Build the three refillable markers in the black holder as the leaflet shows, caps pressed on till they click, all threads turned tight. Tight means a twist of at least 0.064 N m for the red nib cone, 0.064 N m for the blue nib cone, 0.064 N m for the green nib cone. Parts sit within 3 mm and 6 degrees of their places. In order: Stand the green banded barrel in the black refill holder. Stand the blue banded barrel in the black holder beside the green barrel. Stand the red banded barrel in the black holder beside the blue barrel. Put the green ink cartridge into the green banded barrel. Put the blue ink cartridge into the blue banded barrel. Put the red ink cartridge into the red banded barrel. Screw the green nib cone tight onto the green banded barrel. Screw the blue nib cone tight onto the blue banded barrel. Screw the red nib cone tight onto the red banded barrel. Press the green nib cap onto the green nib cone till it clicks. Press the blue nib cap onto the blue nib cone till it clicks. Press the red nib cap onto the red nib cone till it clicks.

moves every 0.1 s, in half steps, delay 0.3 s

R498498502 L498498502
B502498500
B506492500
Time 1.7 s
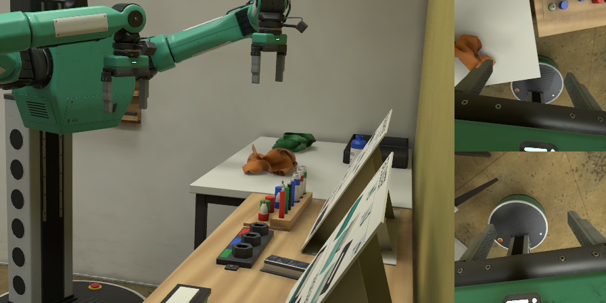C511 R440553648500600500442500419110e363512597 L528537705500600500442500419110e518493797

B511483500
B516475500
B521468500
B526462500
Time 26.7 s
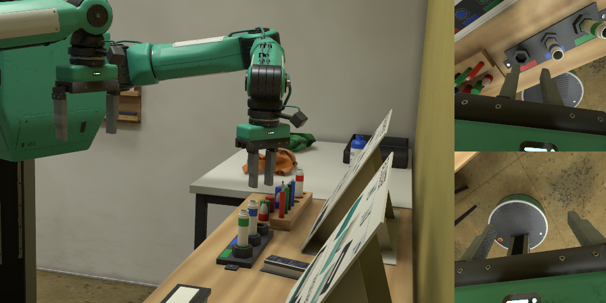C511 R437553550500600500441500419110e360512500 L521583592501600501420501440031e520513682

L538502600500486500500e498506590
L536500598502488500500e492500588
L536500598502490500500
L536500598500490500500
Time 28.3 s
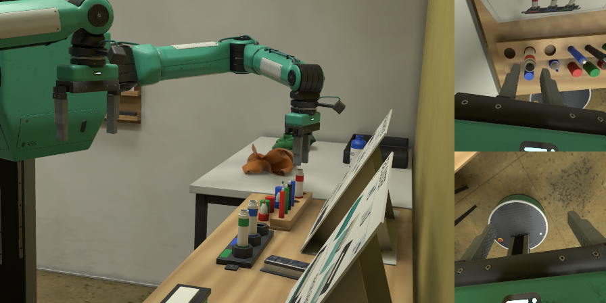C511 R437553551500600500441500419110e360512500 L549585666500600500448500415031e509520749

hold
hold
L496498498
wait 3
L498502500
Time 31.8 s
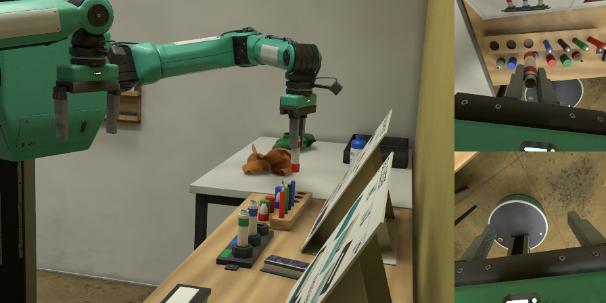C511 R437553550500600500441500419110e360512500 L544572652500600501448501414019e513514740

L458498408
L460502408e512486412
L460508410
L460516412500498498500
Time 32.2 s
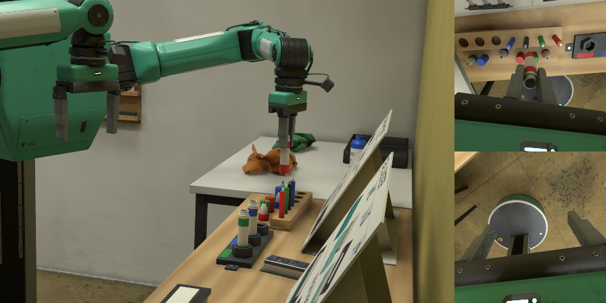C511 R437553550500600500441500419110e360512500 L535569631500600501448501414019e518509722

L462532414
L466544422
L474556442e502524438
L484562464e500524452
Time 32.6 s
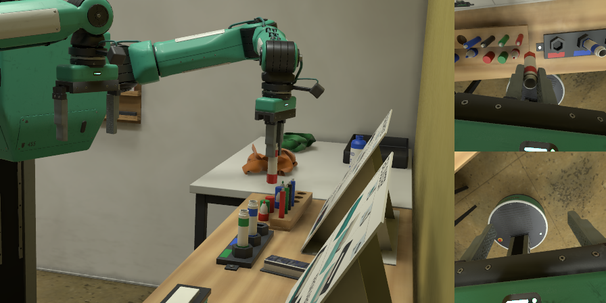C511 R437553550500600500441500419110e360512500 L526572608501600501449502414019e520508698

L492552482498498500500
L496534496
L498514502
hold
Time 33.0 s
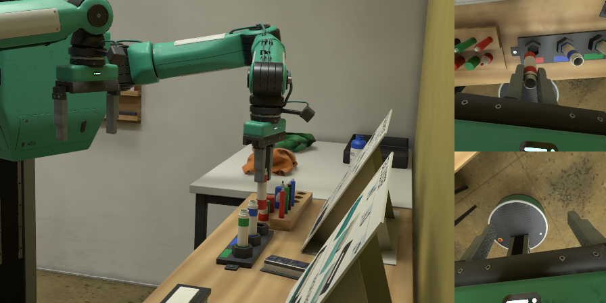C511 R437553550500600500441500419110e360512500 L521584597501600501449501414019e521512688

hold
hold
hold
L500498502
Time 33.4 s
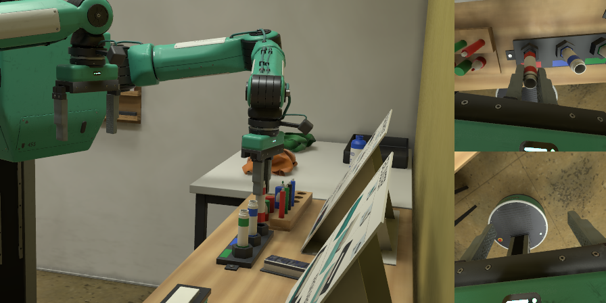C511 R437553550500600500441500419110e360512500 L521588596500600501450501414019e521514687

L502498504
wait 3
L498502500
L496504500498498500500
L496510502
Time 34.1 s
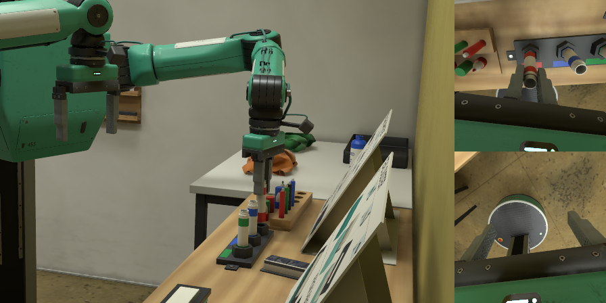C511 R437553550500600500441500419110e360512500 L521588597500600501450501413019e521514688

L498514504
L500520502
L500524502
L500520502
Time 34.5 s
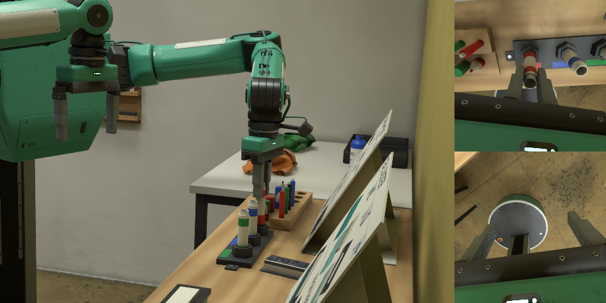C511 R437553550500600500441500419110e360512500 L521590596500600500451500413019e521515688

L498510502
L498504502
hold
hold
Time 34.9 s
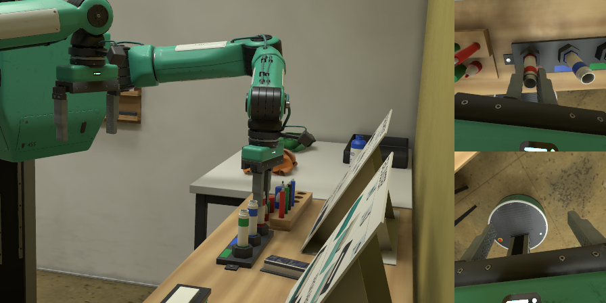C511 R437553550500600500441500419110e360512500 L521595596500600500451500413019e521518688

hold
L500498502500500502512
hold
hold
hold
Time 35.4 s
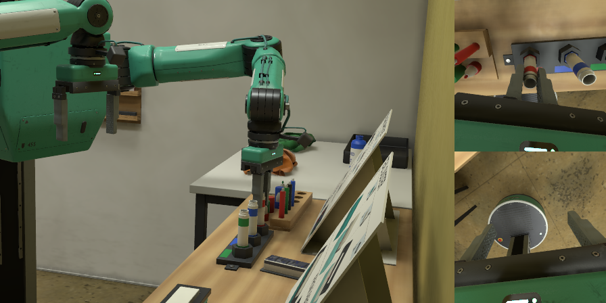C511 R437553550500600500441500419110e360512500 L521595597500600500451500413019e521518687

L498492502
L498480502
L500462502500498498500e498480500
L500444506500496498500e496468504
